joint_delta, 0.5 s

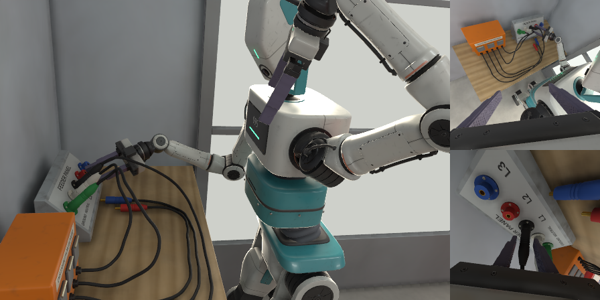R joints 7 20 8 102 59 -46 -69, 617 -268 138, 87 40 -28, -49 71 -50, 45. L joints 29 128 31 105 -15 104 24, 197 240 551, 19 -39 -90, -37 -88 30, 128. Torso joints 382. Base. Camera 464 995 751, -21 -90 -38, -98 20 8

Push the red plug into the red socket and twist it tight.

R431567530530600506376500 B500500500
